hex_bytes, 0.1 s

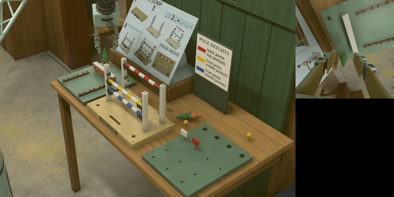R -208 989 1906, -7 96 27, -98 -1 -19, 60. Camera 1938, 0 56 83, 100 1 0

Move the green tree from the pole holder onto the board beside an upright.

75A81A8938067D8837A87
